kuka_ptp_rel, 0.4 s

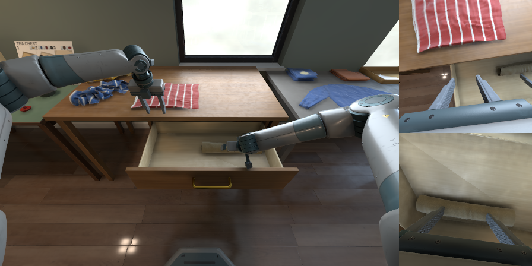R joints 88 35 -125 110 -148 59 104, 660 -194 677, 57 0 -82, 0 100 0, 128. L joints 98 37 -98 93 85 -79 -123, 713 207 899, 24 0 -97, -1 -100 0, 64. Torso joints 603. Base. Head 0 45. Camera 137 0 1330, 70 0 -71, 0 -100 0

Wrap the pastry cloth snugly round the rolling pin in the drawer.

R: PTP_REL {A1 -1.16, A2 -0.71, A3 0.06, A4 -2.62, A5 -0.31, A6 -1.51, A7 -0.45}
